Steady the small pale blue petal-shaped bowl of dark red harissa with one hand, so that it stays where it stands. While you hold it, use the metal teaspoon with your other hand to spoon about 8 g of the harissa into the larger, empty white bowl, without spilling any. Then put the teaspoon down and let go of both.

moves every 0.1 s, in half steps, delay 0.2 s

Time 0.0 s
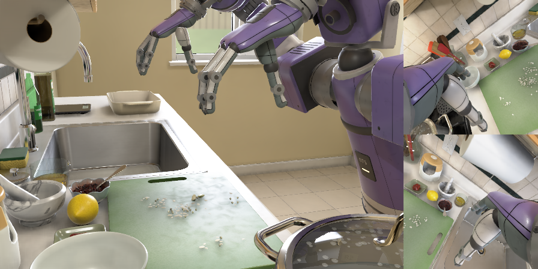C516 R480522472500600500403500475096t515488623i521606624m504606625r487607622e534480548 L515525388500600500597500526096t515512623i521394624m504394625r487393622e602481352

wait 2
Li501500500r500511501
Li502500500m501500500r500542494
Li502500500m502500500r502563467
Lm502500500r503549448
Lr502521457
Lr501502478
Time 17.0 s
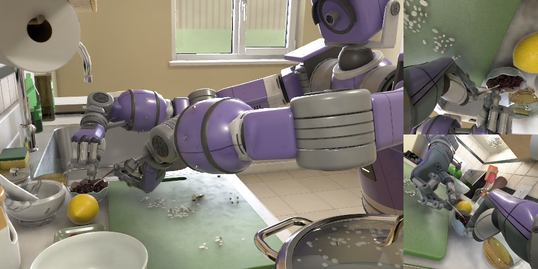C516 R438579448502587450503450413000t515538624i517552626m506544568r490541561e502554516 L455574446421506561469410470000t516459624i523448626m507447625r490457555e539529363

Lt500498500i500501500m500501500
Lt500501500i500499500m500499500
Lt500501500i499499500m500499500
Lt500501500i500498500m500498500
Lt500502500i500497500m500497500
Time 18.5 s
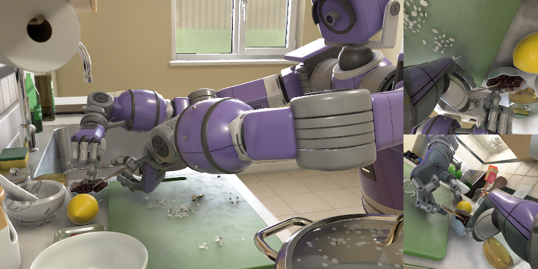C516 R438579448502587450503450413000t515538624i517552626m506544568r490541561e502554516 L455574446421506561469410470024t515473624i523434626m507433625r490460566e539529363

L499500501
L497498503497498497500
L494498503493496496500
Rt502505499i501494498 L493498504493494496500
L494498503494494497500
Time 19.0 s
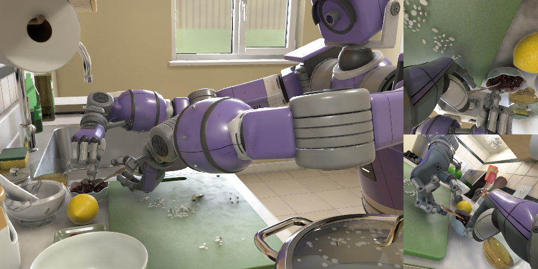C516 R438579448502587450503450413000t515538624i517552626m506544568r490541561e502554516 L455574447421507561469410470025t515473625i523434626m506433625r490460566e538528364

hold
hold
hold
hold
hold
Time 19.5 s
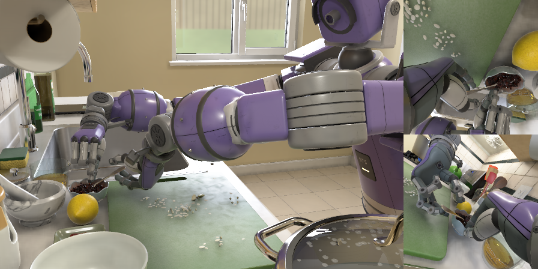C516 R438579448502587450503450413000t516538625i517552626m506544568r490541561e502554516 L454574447419512557468409473025t515473625i523434626m506433625r490460566e537524366

hold
hold
hold
hold
hold
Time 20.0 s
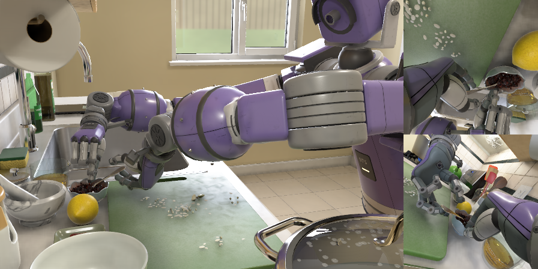C516 R438579448502587450503450413000t516538625i517552626m506544568r490541561e502554516 L454574447419511557468409473025t515473625i523434626m506433625r490460566e537524366

hold
hold
hold
hold
hold
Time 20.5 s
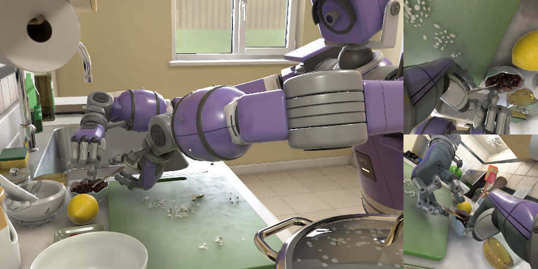C516 R438579448502587450503450413000t516538625i517552626m506544568r490541561e502554516 L454574447419511557468409473025t515473625i523434626m506433625r490460566e537524366

hold
hold
hold
hold
hold
